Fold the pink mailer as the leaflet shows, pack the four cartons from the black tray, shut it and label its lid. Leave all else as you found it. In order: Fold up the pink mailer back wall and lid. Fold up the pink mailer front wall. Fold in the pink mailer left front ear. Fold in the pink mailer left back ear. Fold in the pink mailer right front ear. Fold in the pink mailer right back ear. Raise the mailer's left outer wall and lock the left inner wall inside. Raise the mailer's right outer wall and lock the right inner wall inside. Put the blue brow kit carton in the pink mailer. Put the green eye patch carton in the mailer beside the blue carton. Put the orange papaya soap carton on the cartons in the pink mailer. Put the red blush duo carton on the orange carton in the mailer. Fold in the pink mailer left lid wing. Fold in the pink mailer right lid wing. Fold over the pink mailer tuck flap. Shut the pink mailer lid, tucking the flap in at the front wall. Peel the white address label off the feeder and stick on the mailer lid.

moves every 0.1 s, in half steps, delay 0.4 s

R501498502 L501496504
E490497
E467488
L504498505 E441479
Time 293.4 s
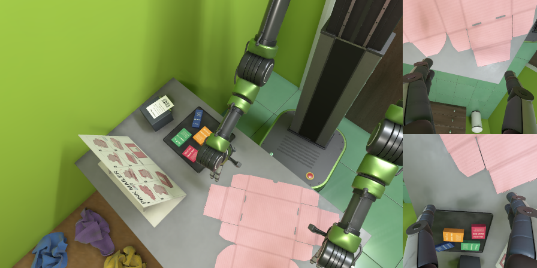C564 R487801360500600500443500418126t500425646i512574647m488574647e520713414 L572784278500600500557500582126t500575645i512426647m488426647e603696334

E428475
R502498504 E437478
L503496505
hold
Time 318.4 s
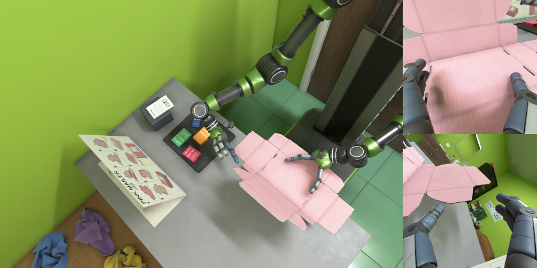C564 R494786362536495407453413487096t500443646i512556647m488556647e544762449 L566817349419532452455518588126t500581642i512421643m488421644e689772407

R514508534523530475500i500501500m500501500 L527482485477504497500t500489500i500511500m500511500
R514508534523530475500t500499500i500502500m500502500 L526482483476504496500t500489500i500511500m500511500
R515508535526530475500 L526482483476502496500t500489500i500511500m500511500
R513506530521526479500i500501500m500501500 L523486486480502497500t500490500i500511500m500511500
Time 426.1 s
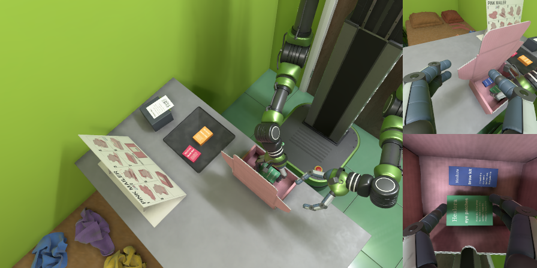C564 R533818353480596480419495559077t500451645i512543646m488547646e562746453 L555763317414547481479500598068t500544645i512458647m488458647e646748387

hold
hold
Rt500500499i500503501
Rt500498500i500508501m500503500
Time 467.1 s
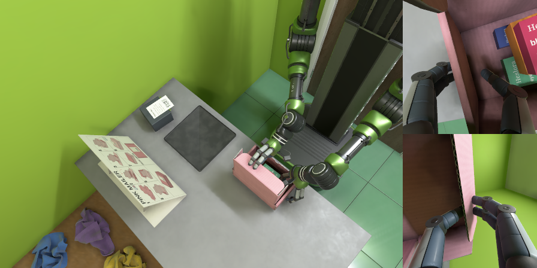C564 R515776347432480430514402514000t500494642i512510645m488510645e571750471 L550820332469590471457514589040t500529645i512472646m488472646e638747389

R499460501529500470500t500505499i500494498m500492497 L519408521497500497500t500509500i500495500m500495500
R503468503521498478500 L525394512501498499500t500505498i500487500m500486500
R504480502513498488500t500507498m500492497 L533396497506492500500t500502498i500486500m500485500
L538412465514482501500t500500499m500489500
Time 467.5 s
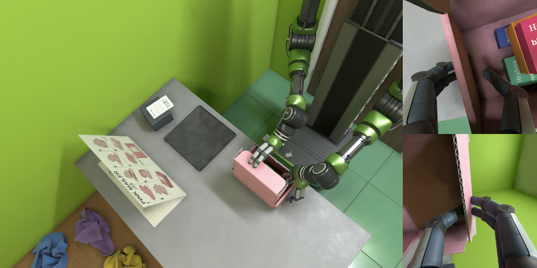C564 R515772348430497429502400502000t500491643i512507644m488507644e571750472 L552818333470591471457514589050t500540647i512472646m488472646e640748391

R503498500t500506498i500494498 L541434432523474501500
R511506512499500501500 L531454401527468502500t500499500
R524514526497500503500 L516470385528468504500
R537520540496500504500 L482484383521474502500
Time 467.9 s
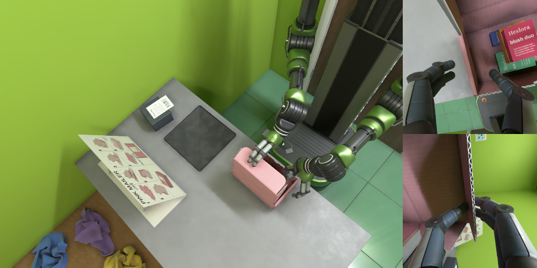C564 R515768348431514429491401490000t500491644i512507645m488507645e571750470 L555802334471591471455514588067t500545646i512461646m488460647e643749393

R543524547494500505500 L448498390514484501500
R546526547494500505500 L417510402
R546528547494500505500 L400518413503496500500
R544532544494500505500 L390524443
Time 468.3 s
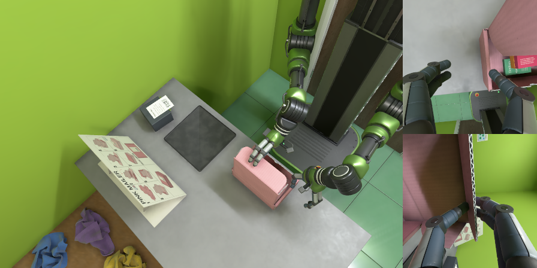C564 R517769350431513429491401490000t500491644i512507645m488507645e572750474 L560794319474594480441500581070t500544646i512458646m488458646e637746382

R541538544494500505500 L385528481
R539542543494500505500t500507497m500491496 L387530528
R539544545494500505500 L394530568
R537548542496500504500 L403530592
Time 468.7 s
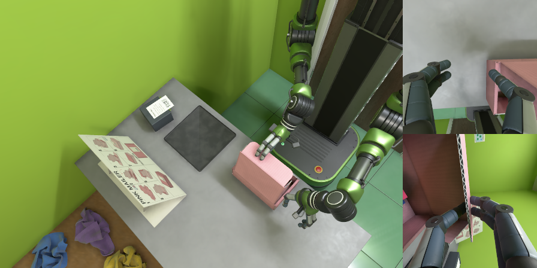C564 R524772357430509429494400493000t500491645i512507645m488507645e573750483 L547796303475595484437496577069t500544646i512458646m488457646e623736365

R535556541496500504500 L408530604
R534562540497500503500t500506498i500490496m500486494 L415530603
R531564537497500503500 L425530596
R524552529i500487495m500483493 L450524579
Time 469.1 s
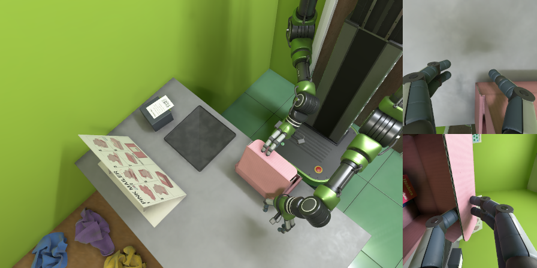C564 R531778363430504429497400497001t500491645i512509646m488509646e573749489 L529801306475595484436496577069t500544646i512458646m488457646e613731363

Rt500508496i500492497m500491497 L479518557
Rm500498500 L505514541
Rt500507497i500497500m500497500 L517510530
Rt500507497i500496499m500496499 L518506522
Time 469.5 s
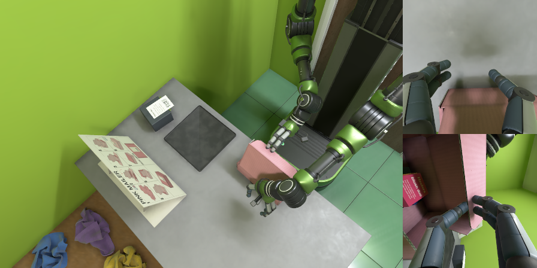C564 R536786369430500429500400500000t500494644i512506645m488505644e572749493 L515806322475595483436497577069t500544646i512458646m488457646e607730369

hold
Rm500495498
hold
Rt500501499i500500501m500499500
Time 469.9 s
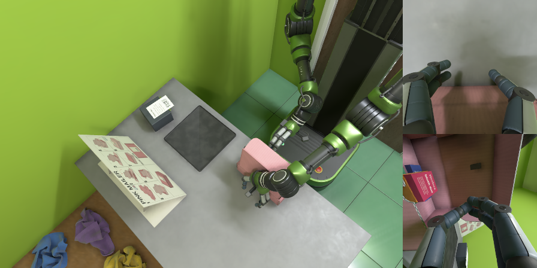C564 R537789370430500429500400500000t500496643i512504644m488503644e572749493 L515809329474595483436497577069t500544646i512458646m488457646e609733373

R503498500t500499501i500502501m500502501 L501498501
R504496502t500499501
R507496502499500501500m500501501 L503496503
R504496502
